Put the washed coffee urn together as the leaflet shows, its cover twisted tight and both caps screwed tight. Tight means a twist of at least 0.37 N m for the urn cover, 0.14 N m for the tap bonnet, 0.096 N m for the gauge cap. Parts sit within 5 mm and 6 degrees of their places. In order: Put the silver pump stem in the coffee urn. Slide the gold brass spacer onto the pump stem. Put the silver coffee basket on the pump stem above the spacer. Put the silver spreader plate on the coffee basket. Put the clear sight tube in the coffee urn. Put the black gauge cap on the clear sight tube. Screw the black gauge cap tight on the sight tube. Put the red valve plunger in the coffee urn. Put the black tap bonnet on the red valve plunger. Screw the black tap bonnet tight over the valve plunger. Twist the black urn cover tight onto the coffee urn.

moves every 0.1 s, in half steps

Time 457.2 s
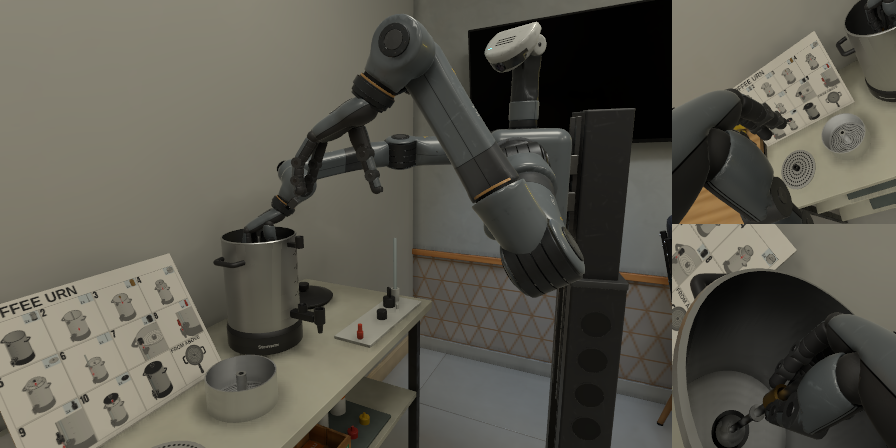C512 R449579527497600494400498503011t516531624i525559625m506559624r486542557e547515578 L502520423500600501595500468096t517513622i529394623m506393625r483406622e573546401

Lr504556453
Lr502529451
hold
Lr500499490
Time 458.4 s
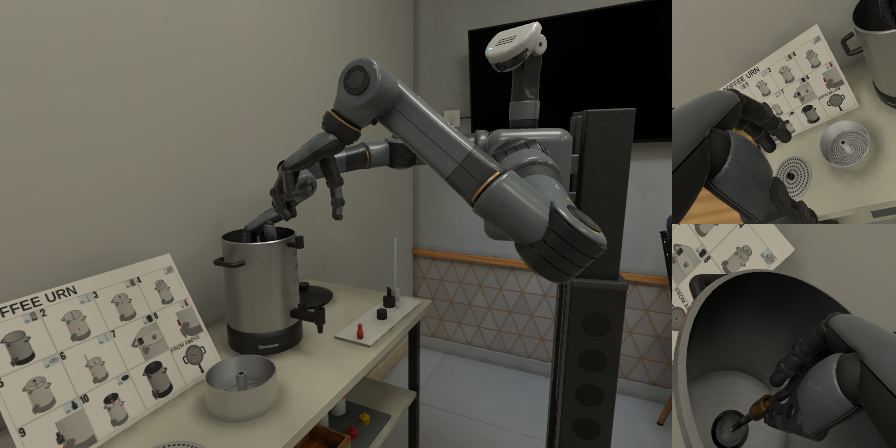C512 R449578527497600494400498503017t516528624i525562626m506562625r486542557e547515578 L488534436500600500597500475066t517497624i527415625m506414625r487459567e577539398

R500490500r500499505 L429586564501486502500t500492499i499510500m500511500e472490504
R500476500m500506500r500499505 L434592556501484502500t500489500i500505500m500505500
R500460500t500499500r500499505 L440598550499484503500t500488500i500504500m500504500
R502450499r500499505 L444604543499488503500t500499500r500500499
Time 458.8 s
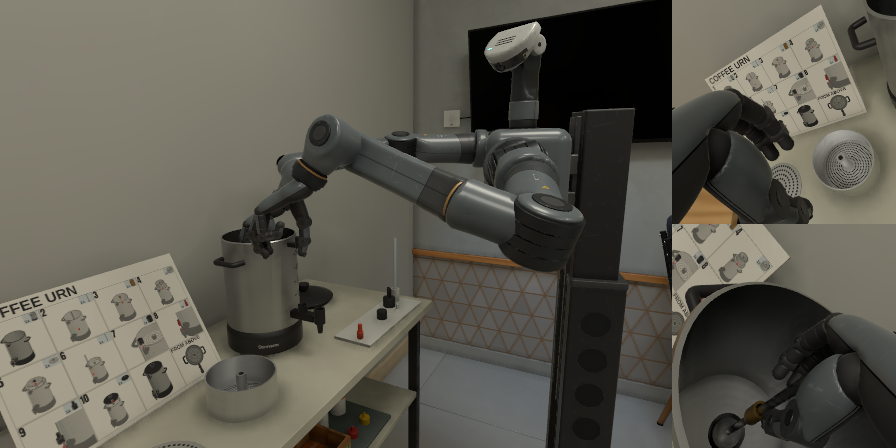C512 R449573527497600494400498504030t516523623i526570625m506570625r487541563e547513579 L473554448501600500599499487047t517487624i526423625m506423625r487459567e570535399

R501444502500498500500 L446608534501492502500t500496499i500505499m500505499r500500498
R501434502 L449612528501494502500t500498500i500501500m500501500r500501500
R501422502 L454616520i500501500m500501500r500501500
R519414514500504500500 L459620514t500492500i500503500m500503500r500500498
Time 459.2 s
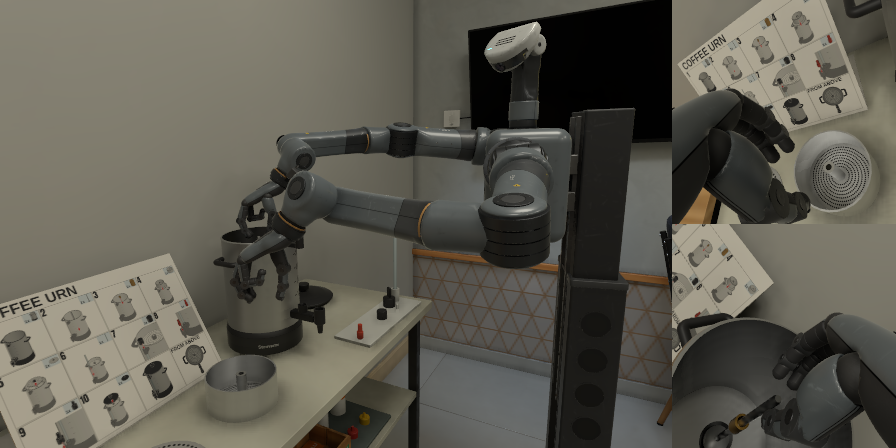C512 R449559527497600494400497503030t516523624i526570625m506570625r487540566e548506580 L462579454501600499600499491041t517483623i526426625m506426624r487460567e562537402

R545414538500510500500 L463620509t500499500i500499500m500499500r500499500
R569424563502516499500 L467612507t500499500r500500501
R583442578501518497500 L473596505
R590460582501518497500 L482570502
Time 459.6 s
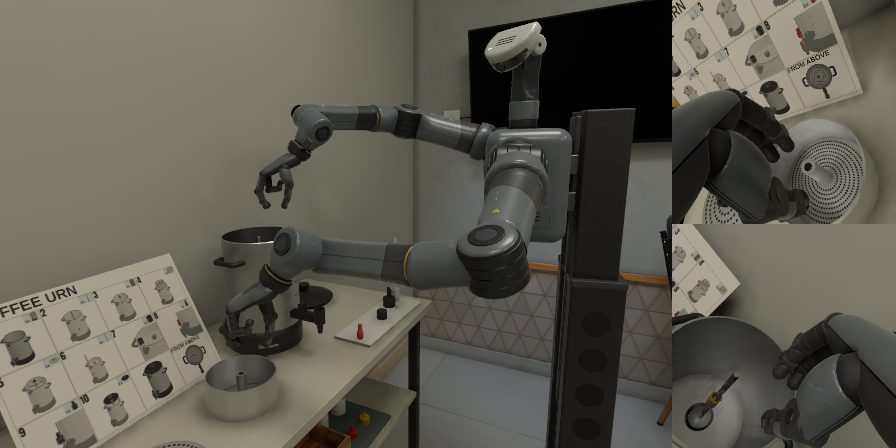C512 R462543538496600495401497513030t516523624i526570625m506570625r487540566e555492597 L455603455501600500600499491039t517481624i526426625m506425624r487460567e558549408

R592472586501520497500 L490544499
R593480588502522496500 L494522499
R593488588502522496500 L497506499501500502500
R595496589502522496500
